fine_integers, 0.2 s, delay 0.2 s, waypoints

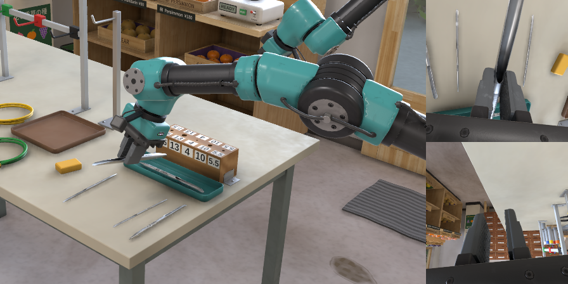R 725 -355 991, 52 -26 -82, 32 94 -9, 22. L 879 154 922, 34 15 -93, 87 -42 25, 12. Camera 352 1297 1560, 26 -86 -43, -95 -32 6
72479,-35469,99135,3783,25146,-2459,2203,87852,15396,92171,25274,16559,5744,1195

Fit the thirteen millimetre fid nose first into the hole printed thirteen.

72469,-35473,99145,3859,25096,-2433,2203,87228,10969,96171,25889,14373,9735,0
